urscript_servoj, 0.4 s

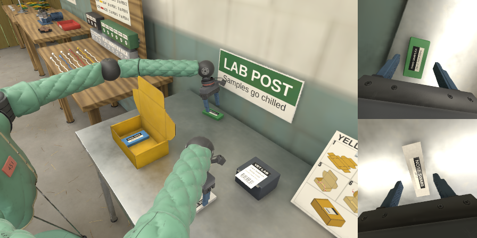R joints 119 52 -124 112 103 -74 35, 725 -286 65, 0 0 -100, 30 -95 0, 71. L joints 89 30 -86 60 96 -78 -35, 1044 205 58, 13 -26 -96, -90 -43 0, 78. Torso joints 485. Base. Camera 475 -776 787, 29 76 -59, 93 -36 -1
servoj([2.0779, 0.9004, -2.1708, 1.9469, 1.7908, -1.2859, 0.6185]) # right
rq_move(91) # right
servoj([1.5474, 0.5211, -1.4944, 1.0509, 1.6821, -1.3639, -0.6095]) # left
rq_move(73) # left
set_torso([0.485])
set_base([0.000, 0.000, 0.0000])

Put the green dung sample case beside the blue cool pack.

servoj([2.0784, 0.9009, -2.1708, 1.9479, 1.7905, -1.2859, 0.6191]) # right
servoj([1.5035, 0.5189, -1.4867, 1.0435, 1.6613, -1.3296, -0.6273]) # left
rq_move(87) # left
set_base([0.000, 0.000, 0.0001])
